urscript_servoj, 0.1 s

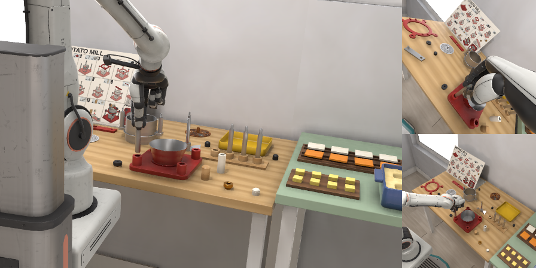R joints 21 -11 135 35 36 -78, 498 -60 154, 2 1 -100, 97 26 2, 3, tips 21 54 176, 34 81 179, 9 76 177, -15 61 79, -31 60 72. Torso joints 486. Base. Camera -944 -441 596, 95 13 -30, 16 -98 8
servoj([0.3621, -0.1931, 2.3606, 0.6112, 0.6327, -1.3675])
rq_move(249)
set_thumb([0.021, 0.054, 0.176])
set_index([0.034, 0.081, 0.179])
set_middle([0.009, 0.076, 0.177])
set_ring([-0.015, 0.061, 0.079])
set_little([-0.031, 0.060, 0.072])
set_torso([0.486])
set_base([0.000, 0.000, 0.0000])

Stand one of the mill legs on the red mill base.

servoj([0.3663, -0.1947, 2.3634, 0.6222, 0.6340, -1.3804])
rq_move(255)
set_thumb([0.023, 0.064, 0.173])
set_index([0.031, 0.072, 0.175])
set_middle([0.009, 0.073, 0.176])
set_ring([-0.015, 0.062, 0.079])
set_little([-0.030, 0.059, 0.072])
